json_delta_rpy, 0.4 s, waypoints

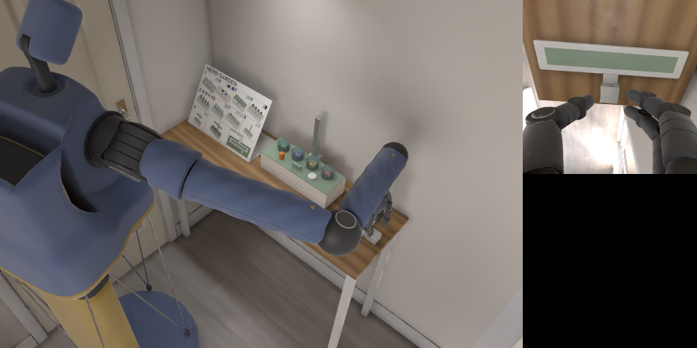R 589 -827 79, -2 -12 -99, 97 -24 1, 52, tips 0 -38 177, 15 37 178, -15 36 178. Base. Camera -536 -935 1441, 61 32 -72, 47 -88 0

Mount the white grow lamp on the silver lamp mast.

{"arm": {"position": {"x": -1.4, "y": -3.5, "z": -28.6}, "rotation": {"roll": 0.1, "pitch": 0.1, "yaw": -0.5}, "grip": 0.31, "thumb": {"thumb_x": 0.0, "thumb_y": 4.0, "thumb_z": 0.0}, "index": {"index_x": 0.0, "index_y": -4.0, "index_z": 0.0}, "middle": {"middle_x": 0.0, "middle_y": -5.0, "middle_z": 0.0}}, "base": {"forward": -0.1, "left": 0.0, "turn_left": 0.0}}
